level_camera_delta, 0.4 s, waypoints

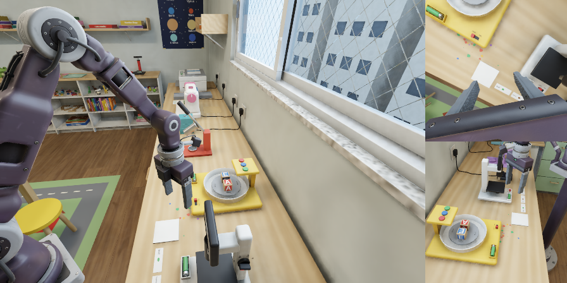R -107 461 433, 1 100 1, 78 0 -63, 76. Camera 650, 0 51 86, 100 0 0

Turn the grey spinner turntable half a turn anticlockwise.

R546523603512531484424
